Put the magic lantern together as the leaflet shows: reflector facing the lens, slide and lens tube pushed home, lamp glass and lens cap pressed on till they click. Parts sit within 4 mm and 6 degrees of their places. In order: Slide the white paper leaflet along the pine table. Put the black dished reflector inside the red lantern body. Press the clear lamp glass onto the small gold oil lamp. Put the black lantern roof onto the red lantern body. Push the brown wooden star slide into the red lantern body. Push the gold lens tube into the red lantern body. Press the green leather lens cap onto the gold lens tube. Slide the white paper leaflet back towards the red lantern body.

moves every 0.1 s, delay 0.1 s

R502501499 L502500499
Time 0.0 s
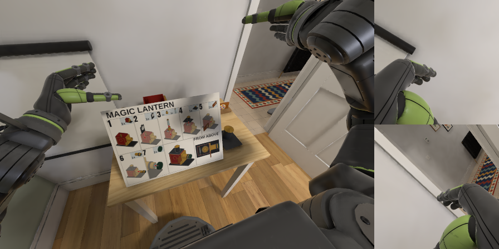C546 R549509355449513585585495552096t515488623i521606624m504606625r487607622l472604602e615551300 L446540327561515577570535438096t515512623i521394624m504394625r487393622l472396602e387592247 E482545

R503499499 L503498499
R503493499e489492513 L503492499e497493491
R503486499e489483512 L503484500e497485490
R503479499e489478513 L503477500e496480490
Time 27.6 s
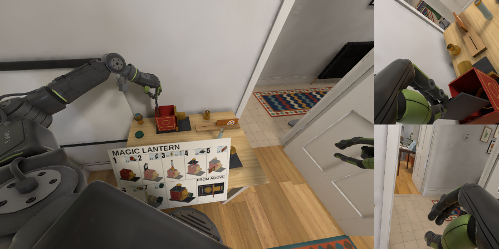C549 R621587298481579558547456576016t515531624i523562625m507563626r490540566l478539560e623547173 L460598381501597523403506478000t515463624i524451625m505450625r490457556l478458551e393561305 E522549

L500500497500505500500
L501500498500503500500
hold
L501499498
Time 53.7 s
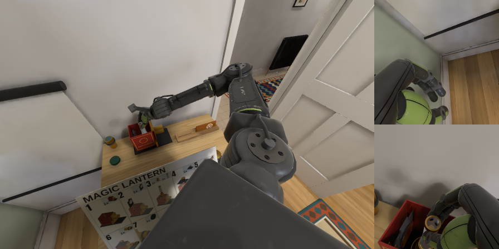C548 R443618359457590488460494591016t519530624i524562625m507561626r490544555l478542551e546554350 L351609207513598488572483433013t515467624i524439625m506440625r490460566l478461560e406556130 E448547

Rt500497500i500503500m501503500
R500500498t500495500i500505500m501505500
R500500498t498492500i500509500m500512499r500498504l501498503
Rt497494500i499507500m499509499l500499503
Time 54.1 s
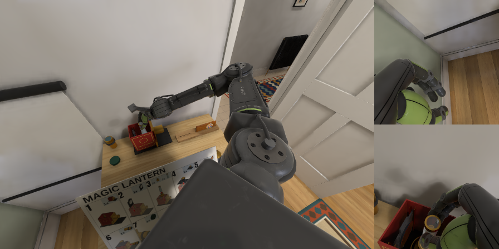C548 R443619359458590488460494591028t518525625i525568625m508567626r490543556l478542551e546554350 L351609207513598488572483433013t515467624i524439625m506440625r490460566l478461560e406556130 E448547

Rt497498500i499503500m499505499r500498506l500499504
R501499498t498497500i499503500m499503500r500499503l500499502
R504490498t499486500i500514500m499514500l501498504
R508480499t499476500i500525500m500524500r500500502
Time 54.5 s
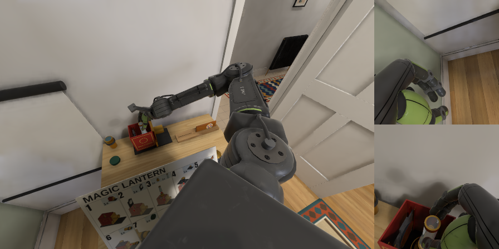C548 R443617359458590488460494591043t515518625i524576626m506576625r490541561l478540556e548553350 L351609207513598488572483433013t515467624i524439625m506440625r490460566l478461560e407556130 E448547

R518476498501496500500m500520500l501499503
R530477495501491499500r500500502
R540482492501487498500r500500502l500500502
R546488489501485498500r500500502
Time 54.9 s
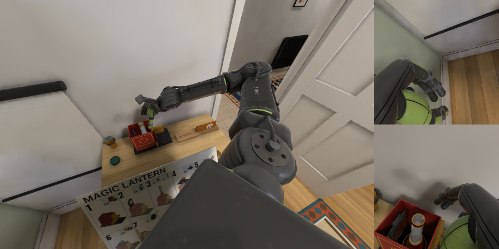C548 R456607358461591484450493586083t515498625i524596626m506596625r490541564l479539559e564552345 L351609207513598488572483433013t515467624i524439625m506440625r490460566l478461560e407556130 E448547

R549494487500484498500
R549498487500484498500r500499501
R548500487501484499500e540514466
R548503486501483498500e535514466
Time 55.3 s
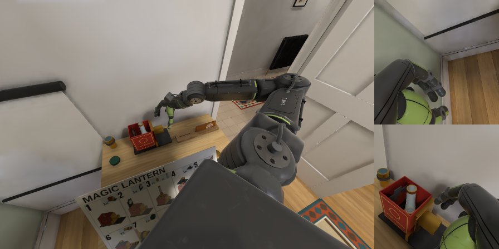C548 R478606353468592477431493572084t515497625i524597625m506596625r490540566l479539560e586558329 L350608207513598488572483433013t515467624i524439625m506440625r490460566l478461560e406556130 E448547

R548505485501483498500e528511467
R549507485501483498500e524511467
R549510484501483498500
R548512484500483497500
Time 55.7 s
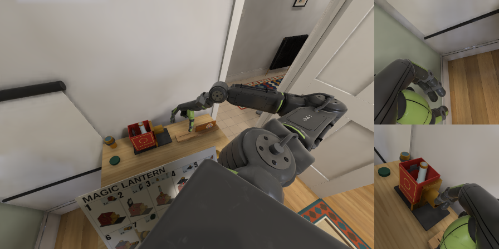C548 R499609347477593473415494552084t515497625i524597625m506596625r490540566l479539560e599564310 L350608207513598488572483433013t515467624i524439625m506440625r490460566l478461560e406556131 E448547

R547514484500484497500
R546516484501484497500e508509479
R546519484501483497500e505510483
R545521484501483498500e503507487
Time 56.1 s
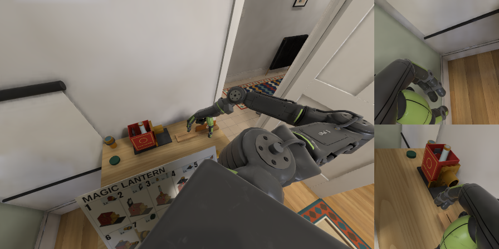C548 R520615341488595470405497530084t515497625i524597625m506596625r490540566l479539560e604567296 L350608207513598488572483433013t515467624i524439625m506440625r490460566l478461560e406556131 E448547

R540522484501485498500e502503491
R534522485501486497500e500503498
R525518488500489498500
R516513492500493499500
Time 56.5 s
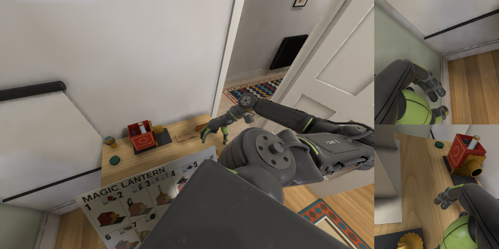C548 R535624335496595469401499510084t515497625i524597625m506596625r490540566l479539560e606569288 L350608207513598488572483433013t515467624i524439625m506440625r490460566l478461560e405556131 E448547

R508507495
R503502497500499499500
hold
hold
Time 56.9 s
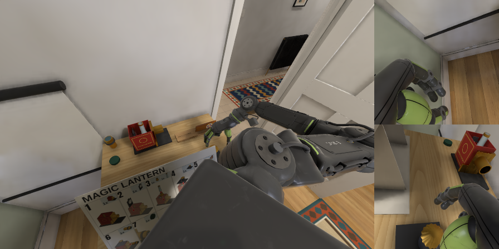C548 R537626334498595469400500507084t515497625i524597625m506596625r490540566l479539560e606568288 L350608207513598488572483433013t515467624i524439625m506440625r490460566l478461560e406556131 E448547

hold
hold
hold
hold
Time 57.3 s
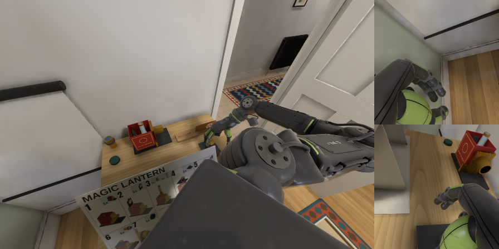C548 R537626334498595469400500507084t515497625i524597625m506596625r490540566l479539560e606568288 L350608207513598488572483433013t515467624i524439625m506440625r490460566l478461560e406556131 E448547

R498499510497500500500
R497497523494501500500
R495496534491502501500
R495497540488502501500
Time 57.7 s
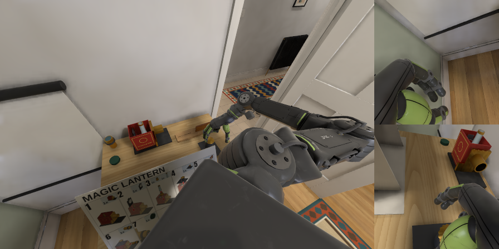C548 R535625344497592461400500508084t515497625i524597625m506596625r490540566l479539560e603568300 L350608207513598488572483433013t515467624i524439625m506440625r490460566l478461560e405556131 E448547

R494500538489502501500
R495504530491502501500
R497507519493502500500
R498507511496502500500
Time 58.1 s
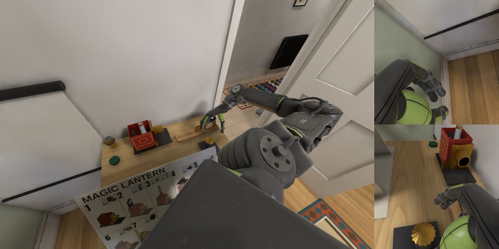C548 R533626357494585447401500511084t515497625i524597625m506596625r490540566l479539560e595566316 L350608207513598488572483433013t515467624i524439625m506440625r490460566l478461560e406556130 E448547

R499504504
R499501499500500500500
hold
hold
